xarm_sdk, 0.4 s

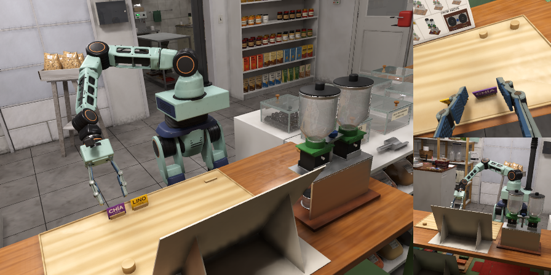R 332 -467 82, 70 0 -72, 0 -100 0, 65. Base. Camera 1256 -618 647, -80 45 -41, 52 85 -8
arm.set_servo_cartesian([331.9, -467.4, 82.3, -179.9, -44.2, -0.2])
arm.set_gripper_position(398)
base.move(0.0, 0.0, 0.0)

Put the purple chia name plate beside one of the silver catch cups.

arm.set_servo_cartesian([337.1, -469.0, 50.3, -179.9, -44.2, -0.2])
base.move(0.0, 0.1, 0.0)
